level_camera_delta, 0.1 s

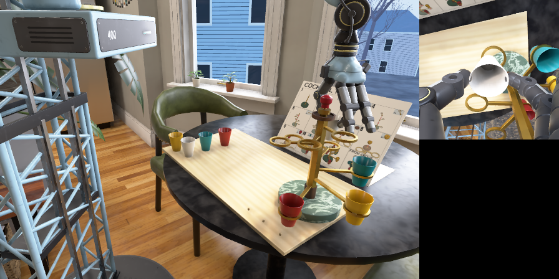R 364 267 757, 0 100 0, 33 0 -94, 50, tips 0 -38 175, 30 108 171, 0 35 178, -30 97 176. Base. Camera 513, 0 41 91, 100 1 0

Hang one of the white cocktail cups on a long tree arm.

R505502490500499500485t500509498i500501499m500486497r500500500 B500500500
